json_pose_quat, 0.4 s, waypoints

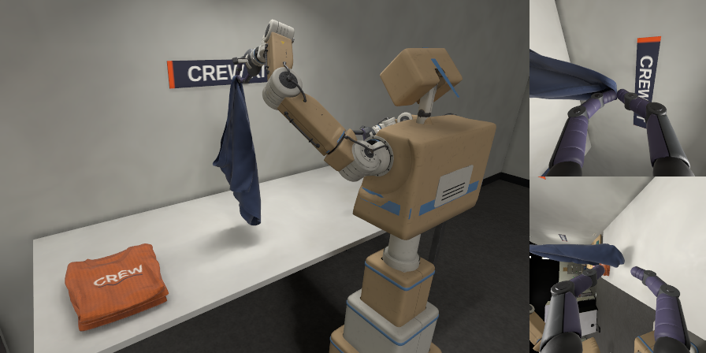R 517 -225 1169, 42 82 -39, 0 -42 -91, 39, tips 0 -28 146, 0 27 147. L 597 329 1520, 91 0 -42, 42 0 91, 0, tips 0 6 146, 0 -9 145. Base. Camera -554 991 1633, 77 -52 -37, -56 -83 1
{"right": {"position": [0.517, -0.225, 1.169], "rotation": [0.523, -0.824, 0.117, -0.182], "gripper": 0.039, "thumb": [0.000, -0.028, 0.146], "index": [0.000, 0.027, 0.147]}, "left": {"position": [0.597, 0.329, 1.520], "rotation": [0.380, 0.599, 0.595, 0.379], "gripper": 0.000, "thumb": [0.000, 0.006, 0.146], "index": [0.000, -0.009, 0.145]}, "base": [0.000, 0.000, 0.000]}

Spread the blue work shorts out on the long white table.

{"right": {"index": [0.000, 0.028, 0.147]}, "left": {"position": [0.596, 0.329, 1.521], "thumb": [0.000, -0.022, 0.128], "index": [0.000, 0.028, 0.120]}}
